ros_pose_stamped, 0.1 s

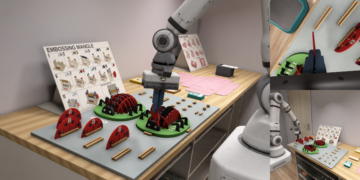R 393 88 142, 1 1 -100, 75 67 1, 2. Base. Camera -6 884 459, 50 -82 -28, -83 -54 10
pose: {position: {x: 0.3927, y: 0.0879, z: 0.1419}, orientation: {x: 0.408, y: 0.913, z: 0.005, w: 0.001}}
gripper: {position: 0.0018}
base: {forward: 0.0000, left: 0.0000, turn_left: 0.000}

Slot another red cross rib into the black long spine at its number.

pose: {position: {x: 0.4047, y: 0.0420, z: 0.1417}, orientation: {x: 0.285, y: 0.958, z: 0.000, w: 0.003}}
gripper: {position: 0.0000}
base: {forward: -0.0002, left: 0.0000, turn_left: 0.000}
